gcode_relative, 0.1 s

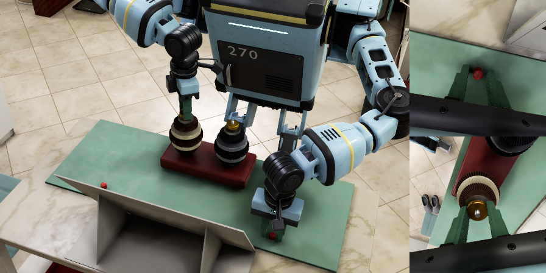R 406 -115 1046, 0 0 -100, 78 62 0, 29. L 587 187 883, 1 -1 -100, 0 -100 1, 28. Camera 1331 299 1819, -71 -28 -65, -36 93 0

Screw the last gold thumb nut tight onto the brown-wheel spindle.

T1 G91 G1 X0.0 Y0.0 Z0.0 A0.0 B0.0 C-0.2 S44.0
T2 G91 G1 X0.0 Y0.0 Z0.0 A0.0 B0.0 C0.0 S0.1
